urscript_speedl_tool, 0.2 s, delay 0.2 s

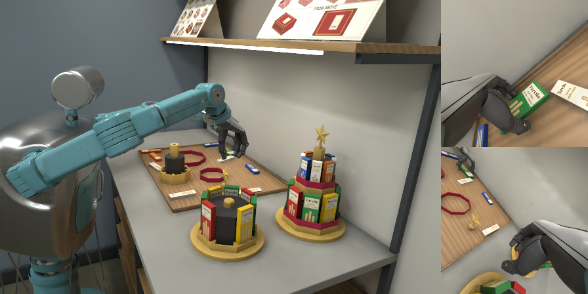R 44 348 964, -2 100 -4, 80 4 60, 35, tips 15 22 125, 21 72 126, 4 71 126. L 54 547 1577, 0 100 -1, -88 0 -48, 62, tips 15 -8 125, 21 -85 126, 4 -84 125. Base. Camera 568, 1 32 95, 100 -3 0

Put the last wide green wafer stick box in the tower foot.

speedl(in_tool([0.000, 0.000, 0.000, 0.00, 0.00, 0.00]), a=5) # right
rq_move(162) # right
set_thumb([0.000, 0.000, 0.000]) # right
set_index([0.000, 0.000, 0.000]) # right
set_middle([0.000, 0.000, 0.000]) # right
speedl(in_tool([0.000, 0.000, 0.000, 0.00, 0.00, 0.00]), a=5) # left
rq_move(117) # left
set_thumb([0.000, -0.008, 0.000]) # left
set_index([0.000, 0.009, 0.000]) # left
set_middle([0.000, 0.010, 0.000]) # left
set_base([0.000, 0.000, 0.00])
